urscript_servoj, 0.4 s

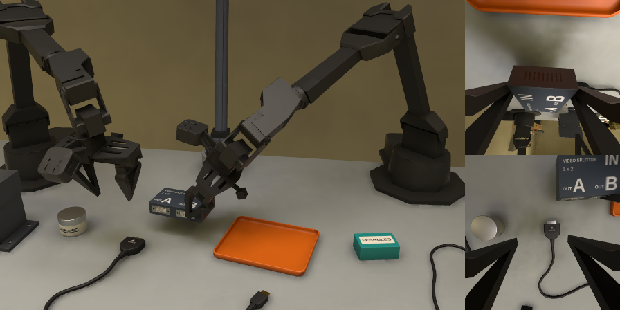R joints 42 21 83 10 81 55, 364 -151 116, -16 7 -98, 27 96 3, 66. L joints 53 28 89 41 48 -78, 302 -10 64, -18 -56 -81, 96 -29 -1, 65. Camera 1063 143 503, -91 -10 -40, -10 99 -2
servoj([0.7330, 0.3632, 1.4449, 0.1680, 1.4085, 0.9675]) # right
rq_move(0) # right
servoj([0.9185, 0.4885, 1.5542, 0.7076, 0.8437, -1.3619]) # left
rq_move(4) # left

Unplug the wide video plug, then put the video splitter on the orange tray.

servoj([0.7087, 0.2575, 1.5102, 0.1648, 1.4548, 0.9527]) # right
servoj([0.7618, 0.3289, 1.7473, 0.7471, 0.9137, -1.5362]) # left
rq_move(23) # left
